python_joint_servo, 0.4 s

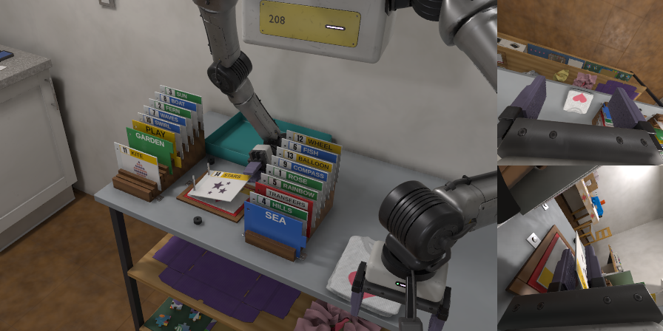R joints -29 12 -77 39 -104 -105 83, -71 -191 79, 99 -12 -10, 6 -31 95, 18. L joints 50 45 -56 95 63 -95 41, 536 289 386, 0 0 -100, 0 -100 0, 94. Torso joints 653. Base. Camera 1016 275 943, -75 -33 -57, -40 92 0
right.servo_j([-0.501, 0.216, -1.342, 0.689, -1.817, -1.841, 1.447])
right.gripper.move(0.018)
left.servo_j([0.881, 0.781, -0.983, 1.654, 1.107, -1.664, 0.707])
left.gripper.move(0.094)
torso.move(0.653)
base.move(0.000, 0.000, 0.000)

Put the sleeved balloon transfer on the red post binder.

right.servo_j([-0.552, 0.357, -1.369, 1.064, -1.844, -1.788, 1.212])
left.servo_j([0.882, 0.782, -0.982, 1.654, 1.107, -1.664, 0.706])
